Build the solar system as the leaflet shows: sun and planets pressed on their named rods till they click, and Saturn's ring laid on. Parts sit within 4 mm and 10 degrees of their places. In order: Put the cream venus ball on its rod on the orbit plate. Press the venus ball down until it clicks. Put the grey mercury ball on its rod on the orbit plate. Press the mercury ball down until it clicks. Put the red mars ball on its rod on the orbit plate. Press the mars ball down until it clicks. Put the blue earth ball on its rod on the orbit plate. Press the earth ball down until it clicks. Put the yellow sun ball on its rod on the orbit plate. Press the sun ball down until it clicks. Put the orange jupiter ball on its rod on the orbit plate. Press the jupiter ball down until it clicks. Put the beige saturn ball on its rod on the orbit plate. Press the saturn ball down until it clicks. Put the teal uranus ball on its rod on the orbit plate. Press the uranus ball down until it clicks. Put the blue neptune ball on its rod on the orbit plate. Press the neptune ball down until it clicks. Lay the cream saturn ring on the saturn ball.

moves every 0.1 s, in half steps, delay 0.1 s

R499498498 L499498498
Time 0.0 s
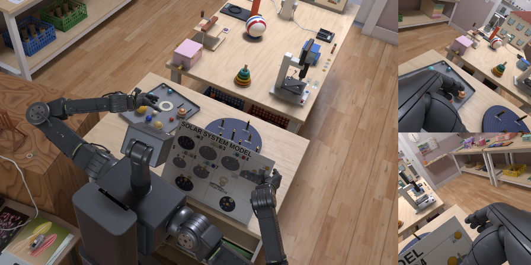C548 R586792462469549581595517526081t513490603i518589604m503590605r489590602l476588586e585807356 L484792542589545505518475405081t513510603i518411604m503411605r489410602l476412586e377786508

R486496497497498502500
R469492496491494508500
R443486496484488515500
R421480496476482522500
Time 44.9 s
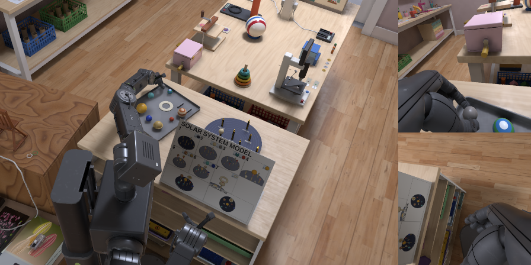C548 R520779397473547584553580472081t513490603i518589604m503590605r489590602l476588586e480755302 L485850641548588507514500401008t513475605i513447605m506463555r492465550l482467545e446794545

L535364487502512499500e494434494
L564382478500520500500
L594410469500528500500
L616454455499534498500
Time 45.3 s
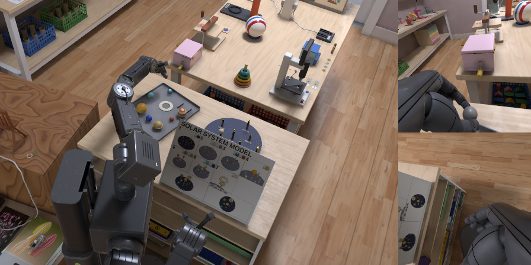C548 R519779397473547584553580472081t513490603i518589604m503590605r489590602l476588586e480754302 L491830639548588504507500400008t513475605i513447605m506463555r492465550l482467545e446785544

L623490440501538497500
L616518421501538497500
L602532404501536497500
L586538393499532498500
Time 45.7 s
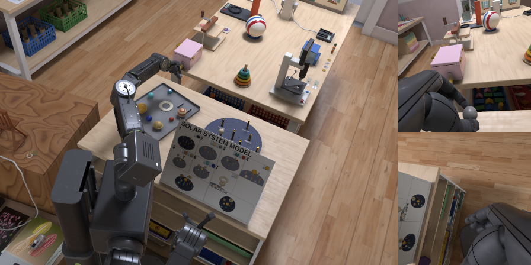C548 R520779397473547584553580472081t513490603i518589604m503590605r489590602l476588586e480754302 L510828629548588494487500401008t513475605i513447605m506463555r492465550l482467545e447784544

L569540389499530498500
L553538397499524498500
L540534410499520498500
L529526430498516501500
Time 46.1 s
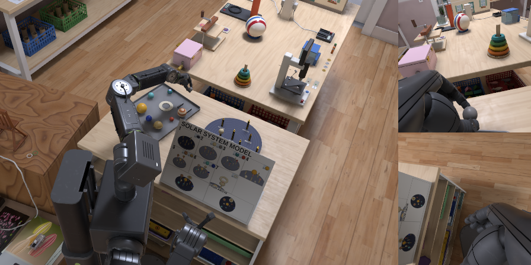C548 R520779397473547584553580472081t513490603i518589604m503590605r489590602l476588586e480754303 L521835613547588487472501404008t513475605i513447605m506463555r492465550l482467545e443781542

L521518447498512501500
L512510466
L505504482499504498500
hold
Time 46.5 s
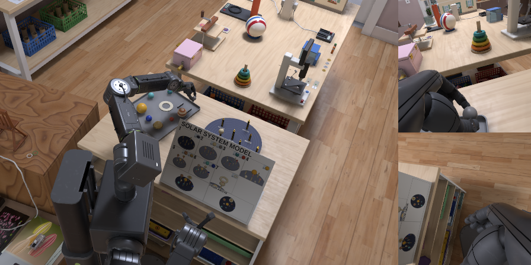C548 R520779397473547584553580472081t513490603i518589604m503590605r489590602l476588586e480754303 L525838604545588484466500406008t513475605i513447605m506463555r492465550l482467545e442780542

hold
hold
hold
R499492498 L499490498e503488501
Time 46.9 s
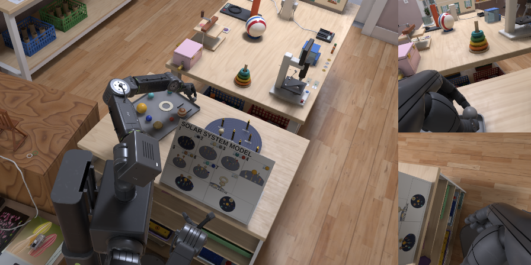C548 R520779397473547584553580472081t513490603i518589604m503590605r489590602l476588586e480754303 L525838604546587483466500406008t513475605i513447605m506463555r492465550l482467545e442780542

R499478498e500480500 L499478498e503474501
R499462498e500462500 L499460498e502458499
R498446497e498450501 L499444498e500448500
R498432497e499440503 L499430498e499442498
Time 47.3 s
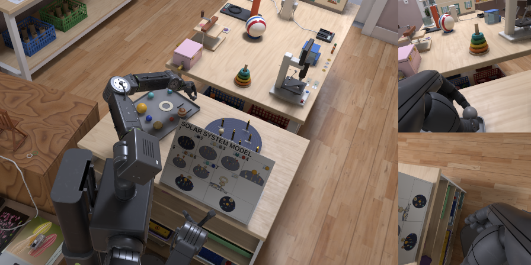C548 R520774397473547584553580472081t513490603i518589604m503590605r489590602l476588586e480750303 L525833604546587483466500406008t513475605i513447605m506463555r492465550l482467545e442775542

R498432497e498440501 L499430498e499440498
R499438498e500442500 L499436498e499442498
R499444498e500444500 L499442498e500444500
R499444498e500444500 L499442498e500444500
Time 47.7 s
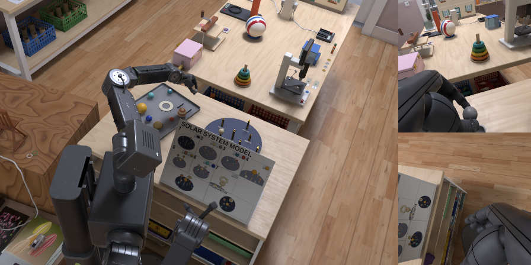C548 R520764397473547584553580472081t513490603i518589604m503590605r489590602l476588586e480740303 L525822604546587483466500406008t513475605i513447605m506463555r492465550l482467545e442766541

R499444498e500444500 L499442498e500444500
R499444498e500444500 L499442498e500444500
R498444497e500444500 L498444497e500444500
R498444497e500444500 L498442497e500444500
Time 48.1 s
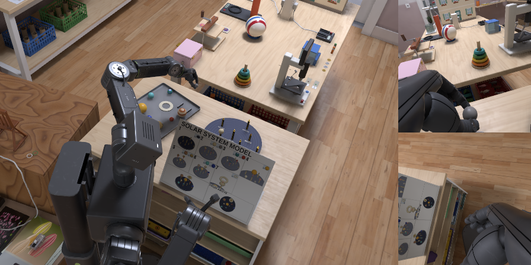C548 R520755397473547584553580472081t513490603i518589604m503590605r489590602l476588586e480731303 L525813604546587483466500406008t513475605i513447605m506463555r492465550l482467545e442757541

R498450497e501446497 L499448498t500492498i500506499r499499499l500499500e501446502
R499462498e501454497 L499460498e504452502
R499478498e501470497 L501476497e504470502
hold
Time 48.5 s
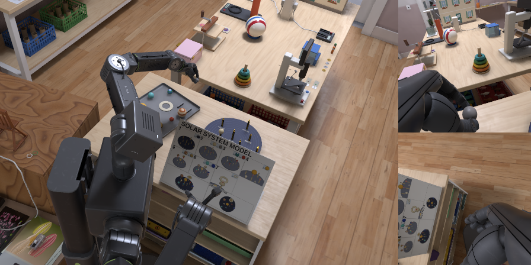C548 R520748397473547584553580472081t513490603i518589604m503590605r489590602l476588586e480723303 L525807604546587483466500406008t512475605i513446606m506463555r491464549l482466545e442749542

hold
hold
L500496496500502500500
L512496485500508500500
L530494469500516500500
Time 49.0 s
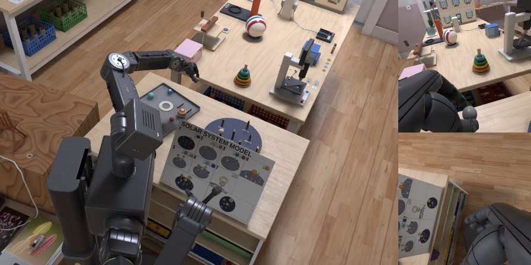C548 R520748397473547584553580472081t513490603i518589604m503590605r489590602l476588586e480723303 L525806604546587483465500406008t512475605i513446606m506463555r491464549l482466545e442749542

L555494446500528500500
L579492426500536500500
L595494411500544500500
L604500403500548500500
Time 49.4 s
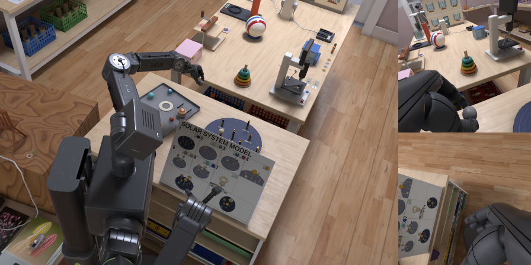C548 R520748397473547584553580472081t513490603i518589604m503590605r489590602l476588586e480723303 L534806595542587477452500412008t512475605i513446606m506463555r491464549l482466545e445751543

L607506401500552500500
L606514399500554500500
L605524400500554500500
L603534401499552498500
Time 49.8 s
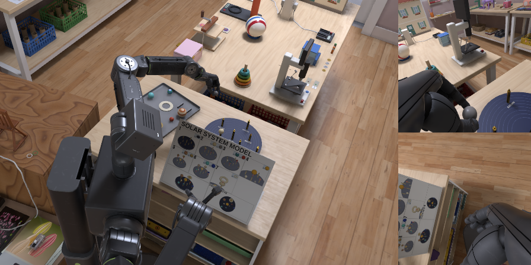C548 R520748397473547584553580472081t513490603i518589604m503590605r489590602l476588586e480723303 L551807579533588466429500430008t512475605i513446606m506463555r491464549l482466545e455756547

L601546405499550498500
L597556407499548498500
L593570412502548499500
L586582419502546499500
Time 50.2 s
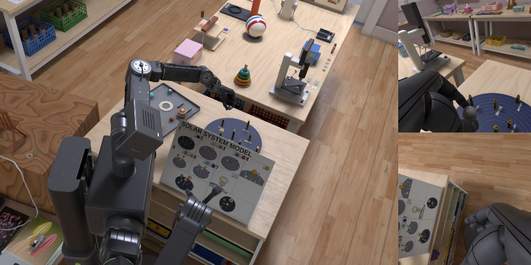C548 R520748397473547584553580472081t513490603i518589604m503590605r489590602l476588586e480723303 L567815564523587457412499452008t512475605i513446606m506463555r491464549l482466545e469761549

L572594430502536499500
L556600443
L538596459500510500500
L522588474500504500500
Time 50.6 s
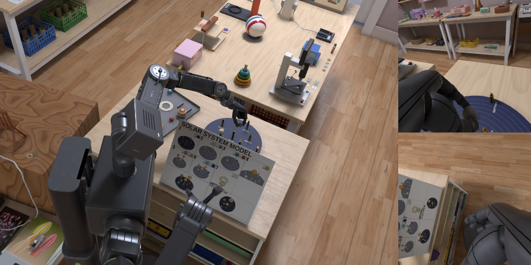C548 R520748397473547584553580472081t513490603i518589604m503590605r489590602l476588586e480723303 L579831553514587454405500470008t512475605i513446606m506463555r491464549l482466545e484766549

L509572487
L501554494502502499500
L499532498
hold
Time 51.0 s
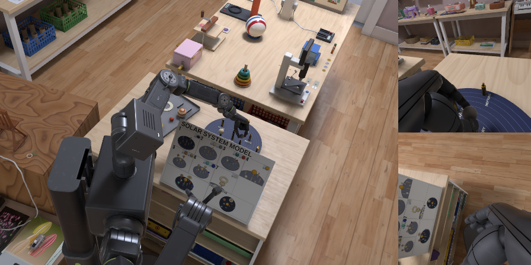C548 R520748397473547584553580472081t513490603i518589604m503590605r489590602l476588586e480723303 L581842550513587453404500472007t512475605i513446606m506463555r491464549l482466545e490770547

hold
L497500499
hold
hold
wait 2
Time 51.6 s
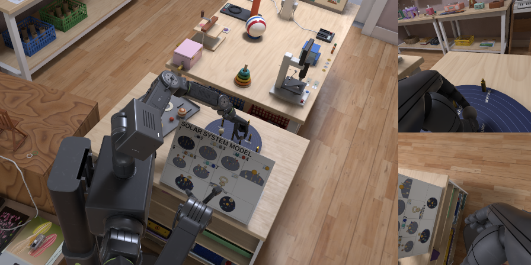C548 R520748397473547584553580472081t513490603i518589604m503590605r489590602l476588586e480723303 L581843551513588454404500472007t512475605i513446606m506463555r491464549l482466545e490770547

hold
hold
L497496499
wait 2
L496500498
L496504498
L496508498
L496510498
L498510497
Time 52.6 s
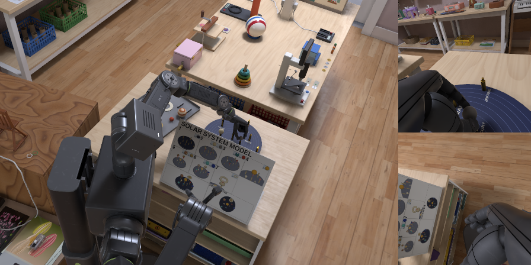C548 R520748397473547584553580472081t513490603i518589604m503590605r489590602l476588586e480723303 L580845550513588454404500472007t512475605i513446606m506463555r491464549l482466545e490770547

L499508498
L499506498
hold
Lt500494498i501508498
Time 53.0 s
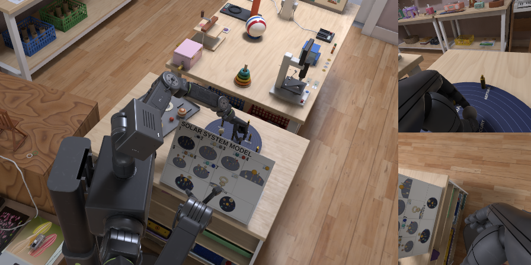C548 R520748397473547584553580472081t513490603i518589604m503590605r489590602l476588586e480723303 L580846550513588454404500472007t512475605i513446606m506463555r491464549l482466545e491771547

hold
hold
Lt500497499i501504499
Lt500500501i500499500
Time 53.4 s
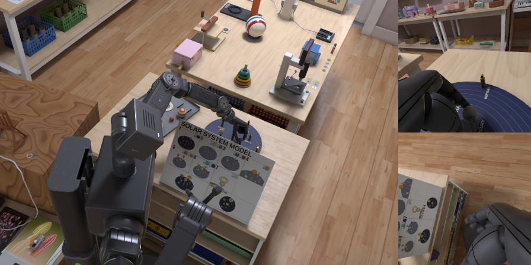C548 R520748397473547584553580472081t513490603i518589604m503590605r489590602l476588586e480723303 L580846550513588454404500472008t512475604i513446606m506463555r491464549l482466545e491771547

Lt500501500
Lt500501500i499498500
Lt500502500i500498500
Lt500503500i500497500
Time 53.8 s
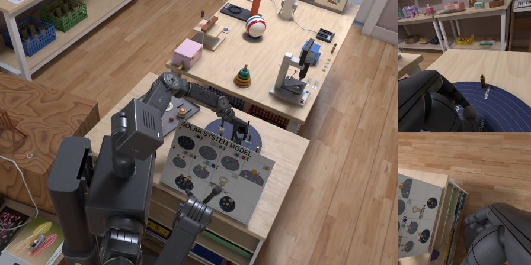C548 R520748397473547584553580472081t513490603i518589604m503590605r489590602l476588586e480723303 L580846550513588454404500472010t512476605i512444606m506463555r491464549l482466545e491771547

Lt500503500i500497500m500500502r500500501l500500501
Lr500502503l500501502
Li500500499m500500502l501502503
Lm500500502r500500502
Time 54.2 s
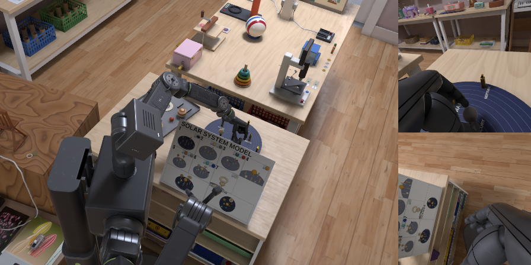C548 R520748397473547584553580472081t513490603i518589604m503590605r489590602l476588586e480723303 L580846550513588454404500472014t512479605i512441605m506463557r491466552l482468547e491771547

L499492498r500500502l500500501
L499484498m500500502l500500501
L497474499t500494500i500504500m500500504r500500503l500499502
L494466499r500500502
L494468499i500504500
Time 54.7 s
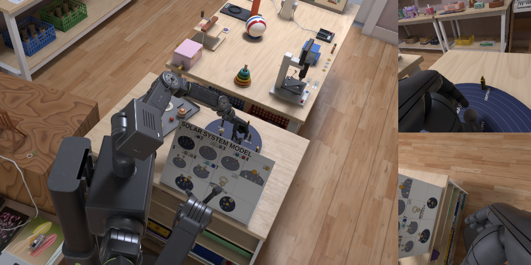C548 R520748397473547584553580472081t513490603i518589604m503590605r489590602l476588586e480723303 L580844550513588454404500472011t512477605i513443605m506464561r491466555l482467549e489770547

L496476498t500495500i500504500
Lt500495500i500504500
Lt500495500i500504500
L499500498t500495500i500504500
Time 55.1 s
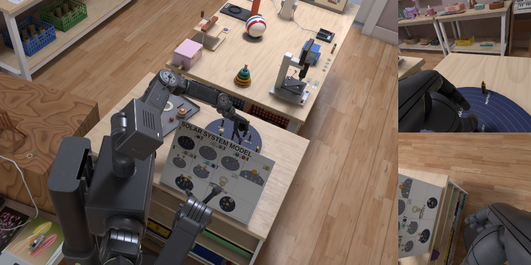C548 R520748397473547584553580472081t513490603i518589604m503590605r489590602l476588586e480723303 L580841550513588454404500472002t512470605i513448605m506464562r491466555l482467550e488769548

L499502498t500495500i500504500
L499508498t500495500i500505500
L499514498t500496500i500505500
L499520498i500505500
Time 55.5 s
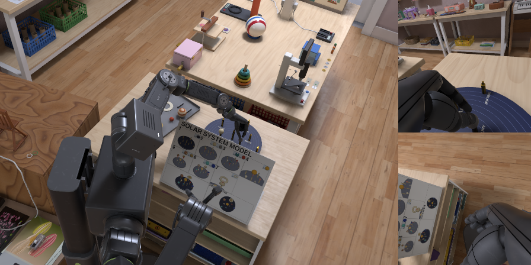C548 R520748397473547584553580472081t513490603i518589604m503590605r489590602l476588586e480723303 L580841550513588454404500472000t512465605i513453606m506464562r491466555l482467550e489769548

L497524499t501496499i501504499
L497520499t501487495i502513495m500500499r500500499l500500499
R499500498 L496520498t500489497i501509497m500500498r500500498l500500498
L496512498
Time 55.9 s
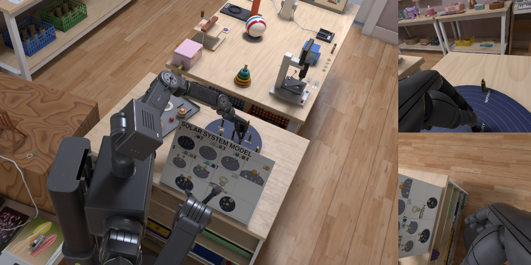C548 R519748396473547584553580472081t513490603i518589604m503590605r489590602l476588586e480723303 L580843550514587454404501472000t513464605i513454606m506463562r491466555l482467549e490770547

L497502499m500500498
L499492498t500492497i501508497
L499482498t500500498i501502498m500500501r500500501l501500501
L497480499t500508499i500495499m500500502r500500502
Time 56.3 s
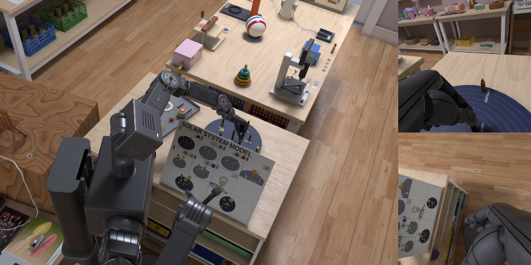C548 R520748397473547584553580472081t513490603i518589604m503590605r489590602l476588586e480723303 L580843550514588454404500472000t513463605i514455606m506463560r492466553l482467548e489770547

L497482499t500511500i499493500m500500503
Ll500500501
hold
hold
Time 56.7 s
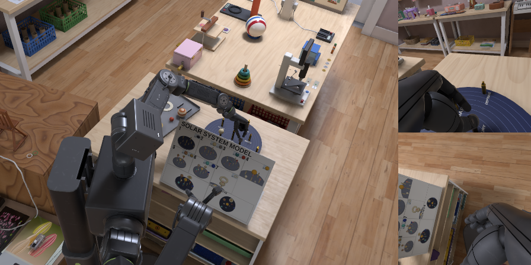C548 R520748397473547584553580472081t513490603i518589604m503590605r489590602l476588586e480723303 L580841550514588454404500472005t513473605i513448606m506463563r492466555l482467549e488769548

hold
L494476499t500501500i500498500
L487452501500498500500
L461432513t500507500i500493500
L431426525t500510500i500490500
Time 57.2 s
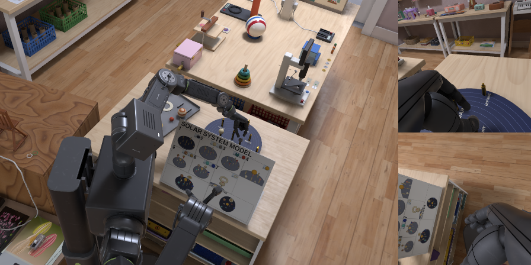C548 R520748397473547584553580472081t513490603i518589604m503590605r489590602l476588586e480723303 L579837551514588454404500472008t513475605i513446606m506463563r492466555l482467550e484767549

Re499500498 L399436538500494500500e396470507
L378452547500492500500
L365472553498490501500
L361488553498492501500
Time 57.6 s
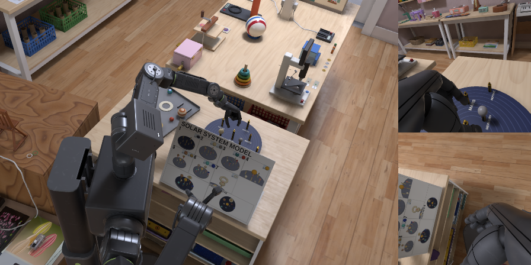C548 R520748397473547584553580472081t513490603i518589604m503590605r489590602l476588586e480723303 L564827557515588455405500468021t513484605i513437606m506463563r492466555l482467550e467762549

L359500554498492501500
L360508556498490501500
L361518558499480498500
L363528557499470498500
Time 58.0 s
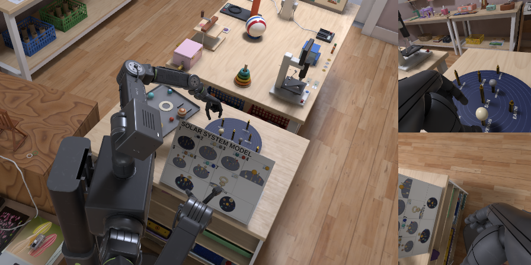C548 R520748397473547584553580472081t513490603i518589604m503590605r489590602l476588586e480723303 L542827566518588455407500463022t513484605i513437606m506463563r492466555l482467550e450760546

L365538555500460500500e405514463
L366546554498454501500e413520460
Re498502501 L372552553500448500500e421522458
L379558551500444500500
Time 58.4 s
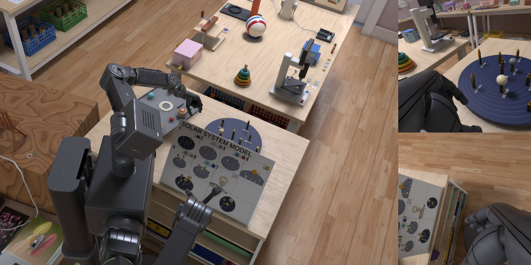C548 R520748397473547584553580472081t513490603i518589604m503590605r489590602l476588586e480723303 L521833576528587460417500444022t513484605i513437606m506463563r492466555l482467550e436763540

L390558547501446502500
L401556542501452502500
L416554535501466502500
L431552530
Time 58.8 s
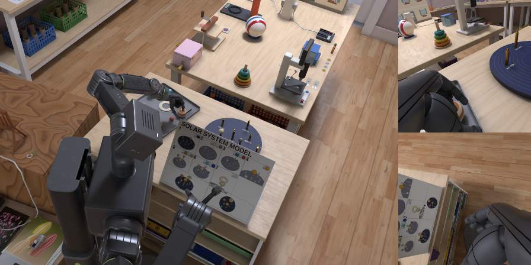C548 R519748397473547584553580472081t513490603i518589604m503590605r489590602l476588586e480723303 L504843584538587469437500422022t513484605i513437606m506463563r492466555l482467550e428767535

L452548521
L471542511
L486528504
hold
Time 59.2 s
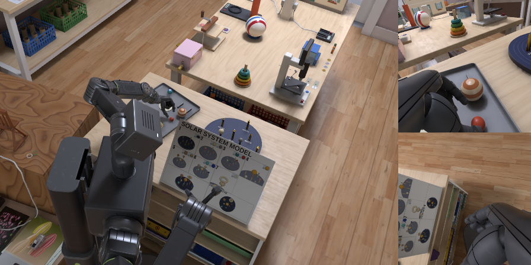C548 R519748397473547584553580472081t513490603i518589604m503590605r489590602l476588586e480723303 L496851588539587472441500419022t513484605i513437606m506463563r492466555l482467550e426774533

hold
hold
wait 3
L502500499
hold
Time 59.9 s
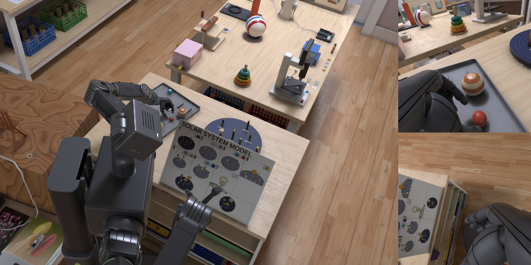C548 R519748397473547584553580472081t513490603i518589604m503590605r489590602l476588586e480723303 L496852588539588472441500419022t513484605i513437606m506463563r492466555l482467550e426775533

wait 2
L505510497
L509520492
L512526490
L511524491
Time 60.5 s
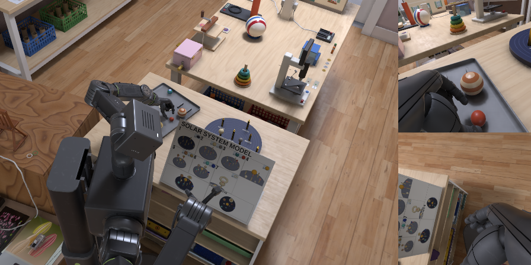C548 R519748397473547584553580472081t513490603i518589604m503590605r489590602l476588586e480723303 L497854587539588472441500419022t513484605i513437606m506463563r492466555l482467550e427777533

L507518493
L506512494
hold
hold
